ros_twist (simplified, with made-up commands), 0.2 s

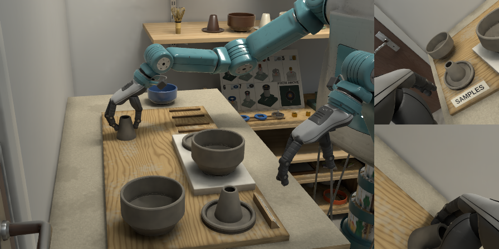R 623 -399 54, 0 0 -100, 97 -24 0, 41, tips 15 18 124, 21 73 125, 4 74 125. L 397 152 138, -5 0 -100, -100 0 5, 96, tips 15 12 123, 21 -106 124, 4 -106 125. Camera 917 758 555, -36 -85 -39, -92 39 1

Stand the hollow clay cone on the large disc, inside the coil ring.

right_twist: {linear: {x: 0.000, y: 0.000, z: 0.000}, angular: {x: 0.00, y: 0.00, z: 0.00}}
right_gripper: {position: 0.025}
right_thumb: {thumb_x: 0.000, thumb_y: 0.011, thumb_z: 0.002}
right_index: {index_x: 0.000, index_y: -0.005, index_z: 0.002}
right_middle: {middle_x: 0.000, middle_y: -0.007, middle_z: 0.002}
left_twist: {linear: {x: 0.000, y: 0.000, z: 0.000}, angular: {x: 0.00, y: 0.00, z: 0.00}}
left_gripper: {position: 0.096}
left_thumb: {thumb_x: 0.000, thumb_y: 0.000, thumb_z: 0.000}
left_index: {index_x: 0.000, index_y: 0.000, index_z: 0.000}
left_middle: {middle_x: 0.000, middle_y: 0.000, middle_z: 0.000}
